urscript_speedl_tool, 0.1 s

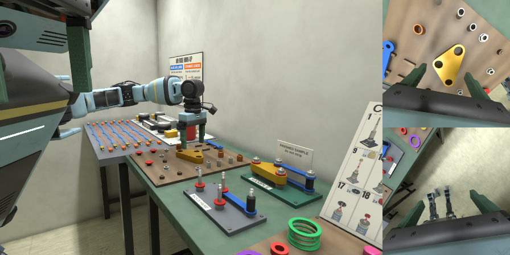R -139 6 226, 0 100 0, -10 0 -100, 110. L 5 253 863, 0 100 0, -67 0 -74, 92. Base. Camera 317, 0 22 98, 100 1 0

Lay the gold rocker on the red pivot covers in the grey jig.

speedl(in_tool([0.000, 0.000, 0.000, 0.00, 0.00, 0.00]), a=5) # right
rq_move(0) # right
speedl(in_tool([0.001, -0.004, 0.046, 0.00, 0.00, 0.00]), a=5) # left
rq_move(42) # left
set_base([0.000, 0.000, 0.00])
